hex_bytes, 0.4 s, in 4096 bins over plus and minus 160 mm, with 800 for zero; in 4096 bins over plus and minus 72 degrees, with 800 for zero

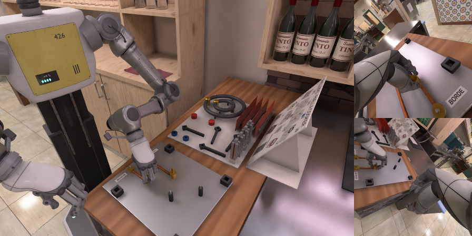R -291 455 311, 0 100 0, 100 0 3, 38, tips 14 24 134, 25 78 135, 6 78 135, -11 78 131. L -150 635 532, -1 100 0, -57 -1 82, 20, tips 15 -30 135, 26 -65 136, 7 -68 135, -11 -43 71. Base. Camera 676, -3 58 82, 100 5 0

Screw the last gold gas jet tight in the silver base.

800800800800800800A168008008008008008008008008008008008007F77FB7FC7FE7FE871F9C80E79B7E17F980A7ED8008387F88007FE7E1800800800
